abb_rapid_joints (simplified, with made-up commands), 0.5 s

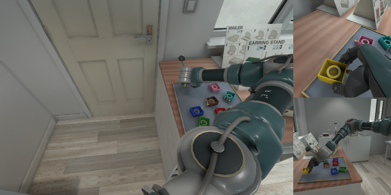R joints 77 105 -108 100 -144 66 -26, 300 -695 885, 42 -28 -87, -55 -83 0, 43, tips 15 19 124, 23 77 126, 6 77 125, -10 43 56, -22 42 51. Torso joints 702. Base. Head -50 48. Camera 102 -67 1422, 43 -51 -74, -77 -64 0
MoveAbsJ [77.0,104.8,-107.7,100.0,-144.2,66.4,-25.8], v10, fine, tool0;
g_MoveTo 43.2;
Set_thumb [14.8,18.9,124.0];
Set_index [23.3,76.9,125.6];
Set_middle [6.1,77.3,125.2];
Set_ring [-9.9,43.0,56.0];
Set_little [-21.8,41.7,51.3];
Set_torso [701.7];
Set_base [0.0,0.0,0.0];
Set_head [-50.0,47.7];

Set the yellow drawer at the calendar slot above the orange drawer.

MoveAbsJ [77.0,117.0,-107.2,119.8,-144.9,81.0,-15.9], v300, fine, tool0;
g_MoveTo 28.3;
Set_thumb [16.3,39.1,119.9];
Set_index [22.3,65.9,124.1];
Set_middle [5.9,67.0,122.8];
Set_ring [-10.0,42.4,56.2];
Set_little [-21.1,40.8,51.9];
Set_base [0.0,-0.1,0.0];
